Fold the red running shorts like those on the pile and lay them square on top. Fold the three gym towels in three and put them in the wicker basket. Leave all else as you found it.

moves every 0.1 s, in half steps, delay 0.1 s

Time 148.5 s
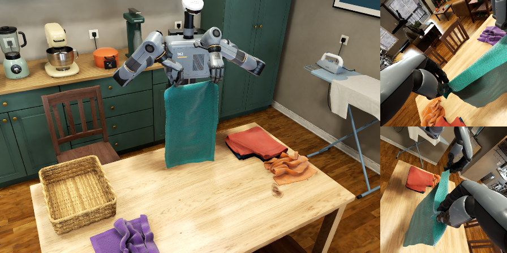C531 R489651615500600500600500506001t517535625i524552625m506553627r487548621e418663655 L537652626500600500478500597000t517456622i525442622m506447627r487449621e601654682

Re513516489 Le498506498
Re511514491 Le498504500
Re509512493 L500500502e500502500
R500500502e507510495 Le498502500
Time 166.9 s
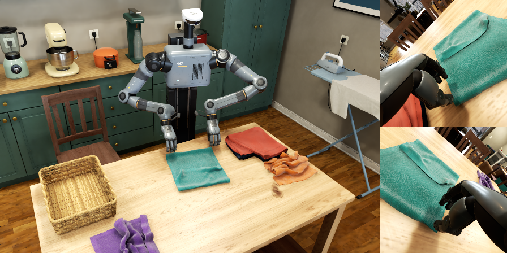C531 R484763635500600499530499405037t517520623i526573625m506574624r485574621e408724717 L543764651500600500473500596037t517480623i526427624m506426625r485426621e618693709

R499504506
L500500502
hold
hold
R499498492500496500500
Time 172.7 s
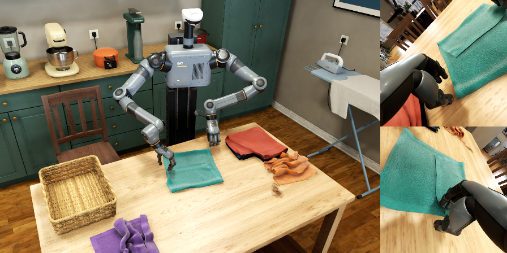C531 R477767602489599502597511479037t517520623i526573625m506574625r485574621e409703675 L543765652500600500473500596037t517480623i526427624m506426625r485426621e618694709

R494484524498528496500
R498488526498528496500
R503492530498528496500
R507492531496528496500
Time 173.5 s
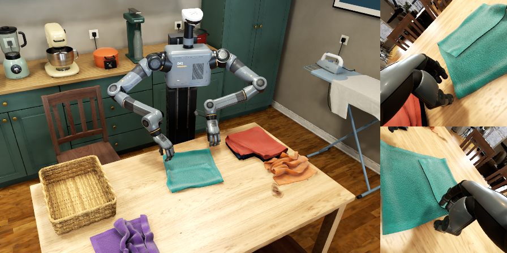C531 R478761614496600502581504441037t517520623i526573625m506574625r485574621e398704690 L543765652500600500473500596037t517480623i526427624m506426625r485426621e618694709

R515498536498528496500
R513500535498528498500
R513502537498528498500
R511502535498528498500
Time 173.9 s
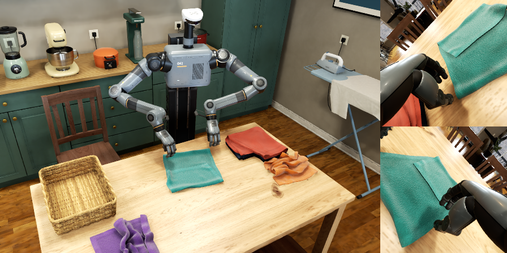C531 R481760621499600501567501425037t517520623i526573625m506574625r485574621e398710699 L543765652500600500473500596037t517480623i526427624m506426625r485426621e618694709

R509504535500528500500
R509508535500528502500
R509510535500528500500
R507512535500528500500
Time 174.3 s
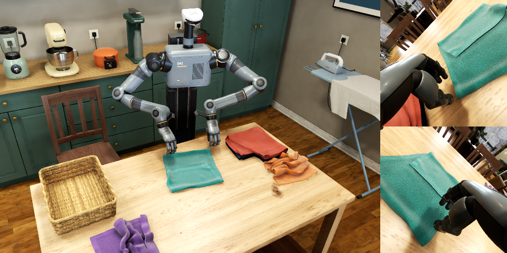C531 R483761629500600500549500413037t517520623i526573625m506574625r485574621e402717707 L543765652500600500473500596037t517480623i526427624m506426625r485426621e618694709

R505510531500524500500
R506510525500520502500e514516521
R504510518500516502500
R503506512500510500500
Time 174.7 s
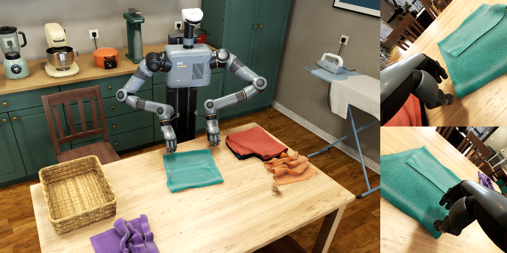C531 R484763635500600500532500405037t517520623i526573625m506574625r485574621e406722715 L543765652500600500473500596037t517480623i526427624m506426625r485426621e618694709

R501504508
R500500502500502500500
R500500500
hold
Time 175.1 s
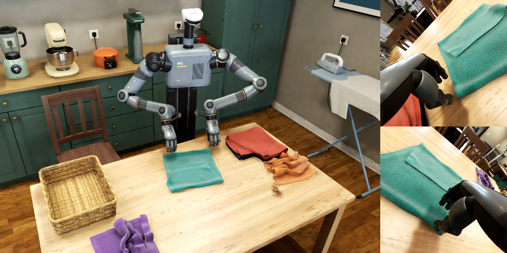C531 R485764637500600500527500404037t517520623i526573625m506574625r485574621e407723716 L543765652500600500473500596037t517480623i526427624m506426625r485426621e618694709

Rt500497500i500503500m500502500r500502500 L500500498t500503501i500496501m500497500r500497500
R501496492t500494500i501505500m500505500r500505500 L501496490t500505501i501494501m500495500r500495500
R502492482 L502492482t500504500m500495500
R503490470 L503490470i500498500
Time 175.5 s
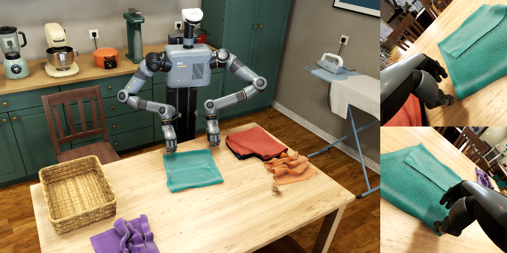C531 R485763636500600500527500404044t517517623i526577625m506577625r485577621e407723716 L543765651500600500473500596045t517484624i526422625m506423625r485422621e618694709

R504488460 L502488458
R505486450 L503486446500502500500t500501500
R505484442500502500500 L502484438
R506484438 L504484436e487484471
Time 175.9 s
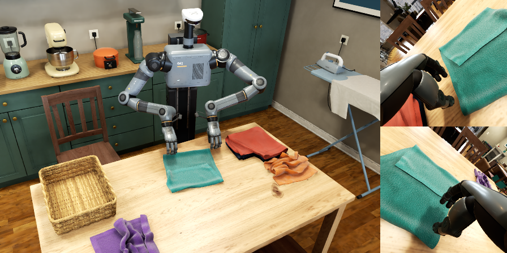C531 R486761626500600500527500404047t517515623i526578625m506579625r485579621e410724709 L543762641500600500474500597047t517485624i526422625m506421625r485421621e616692706

R506486438 L504486436e487484471
R506488438 L504488436e484488472
R506492438500502500500 L504492438498502500500e482492474
R506494438 L506494436
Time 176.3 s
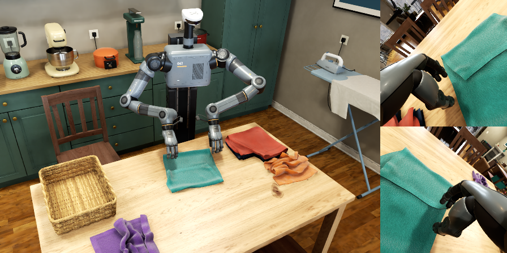C531 R487758613500600500526500403047t517515623i526578625m506579625r485579621e414724699 L544760627500600500474500597048t517486624i526422625m506421625r485421621e613690699

R506496438 L508496438
R506498438 L506498438500500500500
R506502436498502500500 L508502438
R506504436 L506502438500502500500
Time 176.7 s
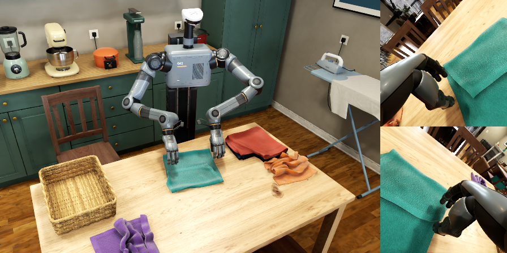C531 R488758600500600501525501403047t517515623i526578625m506579625r485579621e419723689 L545759614500600500475500597048t517486624i526422625m506421625r485421621e609689694

R506506436 L508506438e472496473
R506506436 L508508438e470496473
R504510436 L508510438e468500475
R506512438498502500500 L508512440e466504477
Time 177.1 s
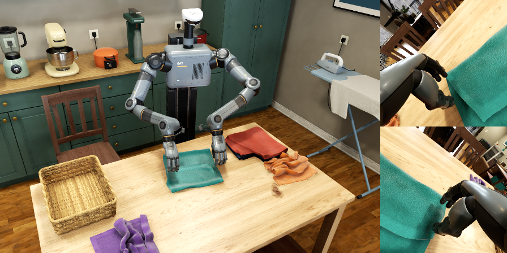C531 R490759586500600500525500403047t517515623i526578625m506579625r485579621e426721680 L547761600500600501476499597048t517486624i526422625m506421625r485421621e603688689

R506514438 L508514440498502500500e464504479
R505514446 L507514448
R504512454 L506512458
R501510466 L505510468
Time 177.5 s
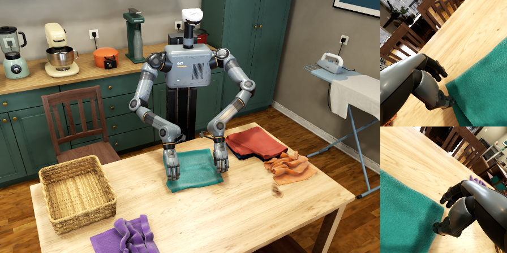C531 R491763573500600500524500403048t517515623i526578625m506579625r485579621e433717672 L549764588500600500477500597048t517486624i526422625m506421625r485421621e595689684

R502506478 L504506478
R501502490 L503502490
R500500496 L500500498
hold
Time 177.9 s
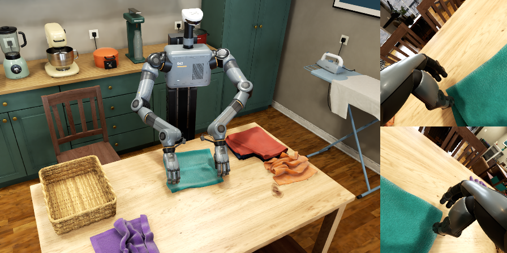C531 R491764569500600500524500403048t517515623i526578625m506579625r485579621e437716669 L549765584500600500477500597048t517486624i526422625m506421625r485421621e591690682

hold
R502504498502500500500 L500506500
R502510496 L500512498502498500500
R505514494502498500500 L500518498504498500500
R505520494504498500500 L500520500504498502500
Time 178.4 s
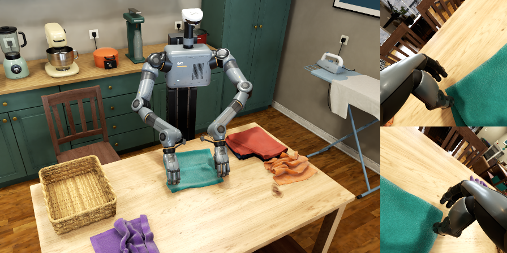C531 R491765568500600500524500403048t517515623i526578625m506579625r485579621e438715668 L549766584500600500476500597048t517486624i526422625m506421625r485421621e590691682

R507526493506496503500 L500528500504496502500
R507530493506496503500 L502532498506496501500
R505534494504496500500 L500536498506496501500
R502534496504496500500 L500534498506496503500
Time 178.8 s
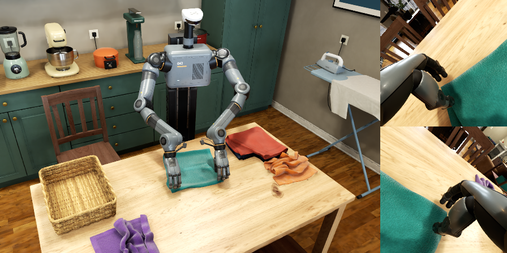C531 R493770567499600504526504404048t517515623i526578625m506579625r485579621e442714666 L549772584499600504474496596048t517486624i526422625m506421625r485421621e586693681

R500528498 L500530500
R500522500 L500524502500498500500
R500518500 L500518502
R500512500 L498512500
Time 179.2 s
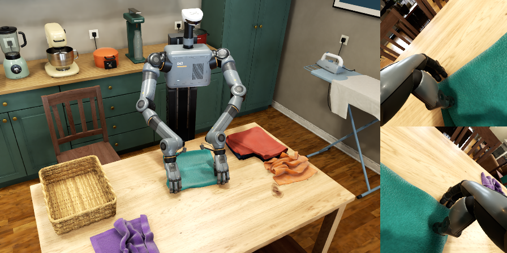C531 R493777566498600506528506404048t517515623i526578625m506579625r485579621e445714665 L549779584498600507472493596048t517486624i526422625m506421625r485421621e581696681

R500510502502500500500 L500508500
Rm500501501
Rm500501501 Lt501500500
hold
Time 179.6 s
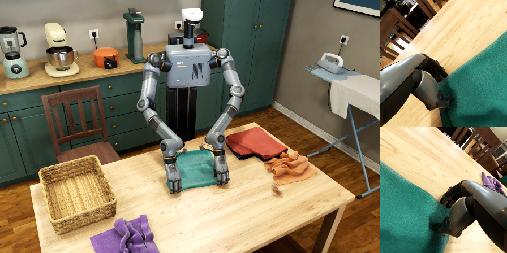C531 R493778566498600506528506404047t517514623i526578625m506578624r485579621e446714665 L549780584498600506472493596048t516486624i526422625m506421625r485421621e580697681

Rt500503501i500497500m500498501r500497500 Lt501497500i500503500m500503500r500503500
Rt500505501i499495500m500496501r500495500 Lt501495500i499506500m500505500r500505500
Rt500505500m500495500 Lm500505500
Rt500505500i499494500m500495500r500495500 Li499506500m500505500r500505500
R498508500t500505499i499494499m500495500r500495500 Lt500495500i499506500m500505500r500505500
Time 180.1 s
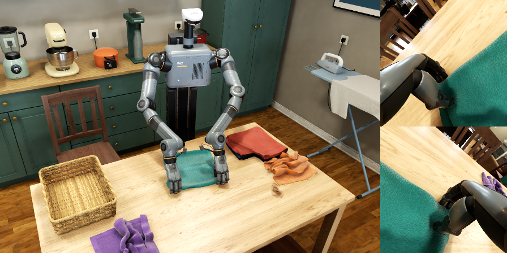C531 R493778566498600506528506404043t517516624i526575625m506576625r485576621e446714665 L549780584498600506472493596043t516485624i526426625m506424625r485425621e580697681

R498508500t500505500i499494500r500495500 Li499507500m500505500r500505500
Rt500505500i499494500m500496501r500495500 Lt501494500i499507500m500505500r500505500
Rt500505500m500496501r500495500 Lt501494500i499507500m500505500r500505500
Rt500507500i499494500m500496501r500495500 L502506498t501493500i499507500m500505500r500505500
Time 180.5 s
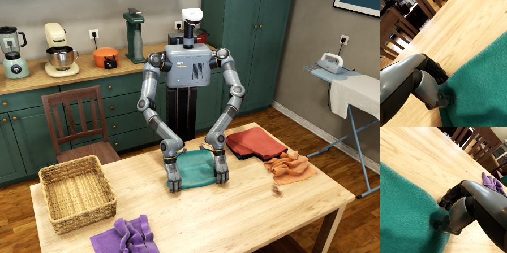C531 R493778566498600506528506404034t517519624i525569625m506570624r485570621e446714665 L549780584498600506472493596036t516484624i525433625m506430625r485430621e580697681

Ri499494500m500495500r500495500 Lt501493500i499508500m500506500r500505500
Rt500507500i499494500m500495500r500495500 Lt501497500i499508499m500506500r500505500
Rt500508499i499493499m500495500r500495500 Li499509499m500506500r500505500
Rt500509499i499493499m500495500r500495500 Li499508499m500506499r500505500
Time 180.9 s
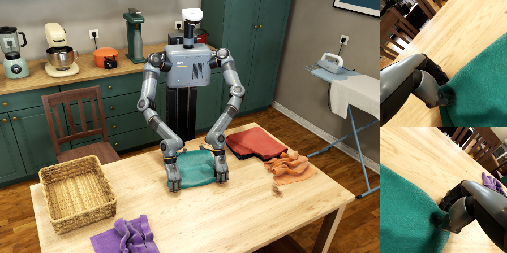C531 R493778566498600506528506404023t516523624i525561625m506564624r486563621e446714665 L549780584498600506472493596025t516481624i524442626m506438625r486437621e580697681

R498508498500500500500t500504499i499494500m500495500r500495500 Li499507499m500506499r500505500
Ri500495500m500495500r500495500 Li499506499m500505500r500505500
Ri499494500m500495500r500495500 Lt500498499m500504500r500505500
Ri499493499m500495500r500495500 Lm500505500r500505500
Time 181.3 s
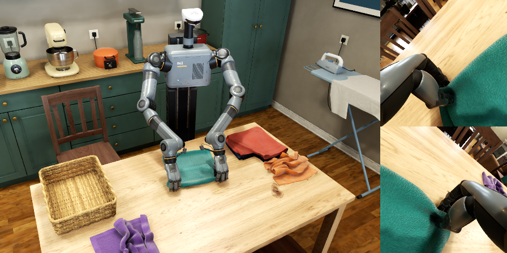C531 R493778566498600507528507404015t516525624i524556625m506558625r487557621e446714665 L549780584498600506472493596018t517482624i524449625m506445624r487444621e580697681

Ri499493498m500494500r500495500 Lm500505500r500505500
Rm500494499r500495500 Lm500505500r500505500
Ri500497499m500494499r500495500 Lt501487499i500505498m500501499r500504500
Rt501511498i499494498m500497498 Lt502474495i499511495m500504497
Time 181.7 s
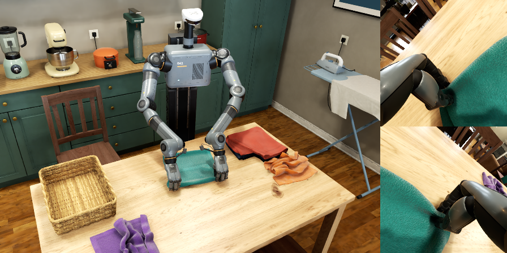C531 R493778566498600506528507404012t516524624i524552625m506553625r487551621e446714665 L549780584498600506472493596015t516483624i524452624m506451625r487450621e580697681

Rt503524494i499487495m500494497 Lt504462489i499517492m500507495
Rt504536487i498480491m500491494 Lt504461486i499517491m500508495
Rt504536485i498478489m500490494 Lm500507497
Rt504533486m500489494 Lt506463486m500507497
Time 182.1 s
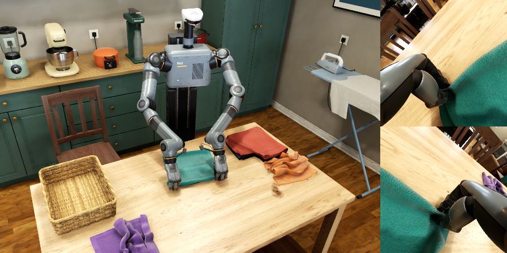C531 R493778566498600506528507404004t516531623i524552625m506552625r487548621e446714665 L549779584497600506472493596004t515476623i523457622m506454622r487452621e580697681

Ri498477489 Lm500508497
Lt506463486i499515492m500509496
Rt505532486m500488494
Lt506462486m500508496
Rt505533486
Rm500487494
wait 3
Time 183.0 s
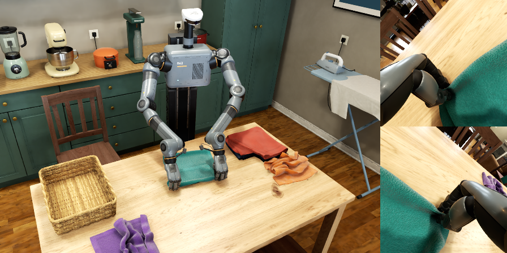C531 R493778566498600506528506404003t516532623i524551625m506551626r487548621e446714665 L549779584497600506472493596003t515475624i523456623m506454623r487452621e580697681

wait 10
R498498502 L504500500
R498486504500500500500 L504488502e516486498
R497472506498500500500 L504472504498500498500
R497460510e469498505 L501458508
R497446516496500500500 L501444512496500498500
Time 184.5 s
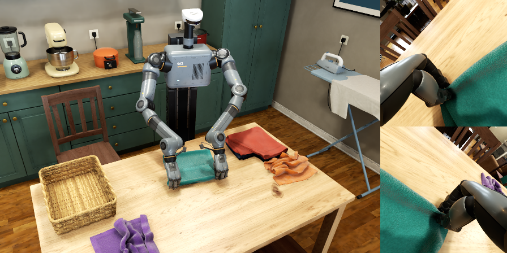C531 R493775567499600506528506404003t516532623i524551625m506551625r487547621e443714666 L549777584498600506472494596003t515474624i523455623m506454623r487452621e583695681

R494438518 L499436516
R494438520498500498500 L498436518496500500500
R496438522498500498500 L498438520
R496438526498502500500 L498440524e535468507
